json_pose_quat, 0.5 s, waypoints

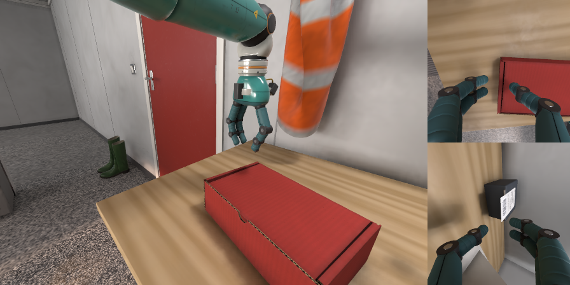R 450 -421 110, 47 -74 -48, 38 -32 87, 36, tips 0 -27 146, 12 26 147, -12 26 146. L 612 -19 142, 1 0 -100, -77 -64 -1, 36, tips 0 27 146, 12 -26 147, -12 -26 146. Base. Camera 199 11 291, 93 11 -35, 12 -99 0
{"right": {"position": [0.450, -0.421, 0.110], "rotation": [0.501, 0.805, 0.300, 0.105], "gripper": 0.036, "thumb": [0.000, -0.027, 0.146], "index": [0.012, 0.026, 0.147], "middle": [-0.012, 0.026, 0.146]}, "left": {"position": [0.612, -0.019, 0.142], "rotation": [0.002, -0.905, 0.426, -0.005], "gripper": 0.036, "thumb": [0.000, 0.027, 0.146], "index": [0.012, -0.026, 0.147], "middle": [-0.012, -0.026, 0.146]}, "base": [0.000, 0.000, 0.000]}

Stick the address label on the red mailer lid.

{"right": {"position": [0.466, -0.444, 0.092], "rotation": [0.510, 0.801, 0.293, 0.112]}, "left": {"position": [0.613, -0.019, 0.142], "thumb": [0.000, 0.027, 0.145], "index": [0.012, -0.025, 0.147], "middle": [-0.012, -0.027, 0.146]}}
